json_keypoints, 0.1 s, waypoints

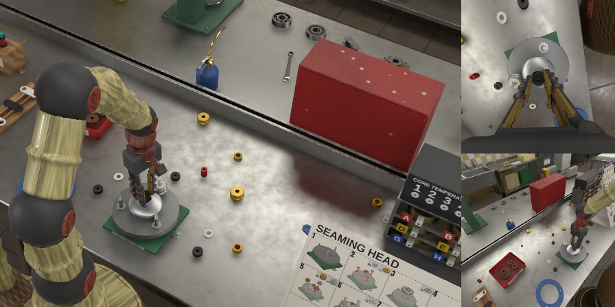R 399 173 125, 0 1 -100, -100 7 0, 27. Base. Camera -287 -689 1467, 52 44 -73, 68 -73 5
{"arm": {"points": [398.1, 172.6, 245.5, 422.0, 171.8, 125.5, 375.0, 175.1, 125.4]}, "base": [0.0, 0.0, 0.000]}

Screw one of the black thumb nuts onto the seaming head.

{"arm": {"points": [397.4, 172.6, 243.4, 413.1, 161.9, 123.2, 380.5, 184.3, 123.5]}, "base": [0.6, -0.2, 0.000]}
